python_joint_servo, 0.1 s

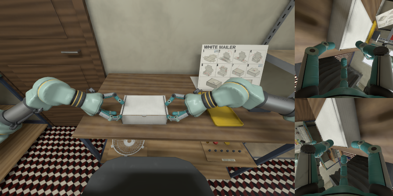R joints 84 60 -81 130 -104 55 17, 435 -103 98, 25 69 -68, -70 -36 -62, 49, tips 0 -38 146, 26 15 146, -25 15 146. L joints 56 59 -45 128 -110 77 2, 436 140 98, 25 -69 -68, 70 -35 62, 57, tips 0 42 147, 30 -17 147, -29 -17 147. Torso joints 250. Base. Head 1 42. Camera 109 1 473, 74 1 -67, 1 -100 0
right.servo_j([1.459, 1.042, -1.410, 2.265, -1.821, 0.965, 0.293])
right.gripper.move(0.049)
right.move_thumb(0.000, -0.038, 0.146)
right.move_index(0.026, 0.015, 0.146)
right.move_middle(-0.025, 0.015, 0.146)
left.servo_j([0.983, 1.022, -0.784, 2.237, -1.912, 1.347, 0.043])
left.gripper.move(0.057)
left.move_thumb(0.000, 0.042, 0.147)
left.move_index(0.030, -0.017, 0.147)
left.move_middle(-0.029, -0.017, 0.147)
torso.move(0.250)
base.move(0.000, 0.000, 0.000)
head.move(0.011, 0.726)

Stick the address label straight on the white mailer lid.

right.servo_j([1.520, 1.193, -1.413, 2.292, -1.787, 1.036, 0.225])
right.gripper.move(0.041)
right.move_thumb(0.000, -0.030, 0.146)
right.move_index(0.024, 0.014, 0.147)
right.move_middle(-0.023, 0.013, 0.147)
left.servo_j([1.084, 0.988, -0.801, 2.159, -1.894, 1.475, 0.146])
left.gripper.move(0.051)
left.move_thumb(0.000, 0.043, 0.147)
left.move_index(0.025, -0.015, 0.147)
left.move_middle(-0.024, -0.014, 0.147)
torso.move(0.248)
